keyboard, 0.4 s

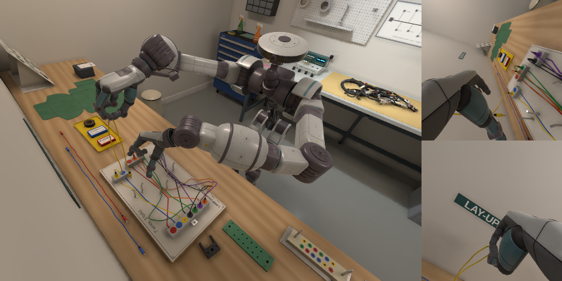R -262 367 465, -29 91 -31, -62 -42 -66, 0, tips 23 50 134, 28 64 136, 9 56 78. L -206 564 473, -48 79 -38, 73 12 -68, 72, tips 22 8 153, 22 -115 155, 9 -54 93. Base. Camera 777, 7 67 74, 99 -11 0

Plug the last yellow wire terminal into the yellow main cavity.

L> a20 f18 s21 x20 thumb 0 -8 0 index 0 14 0
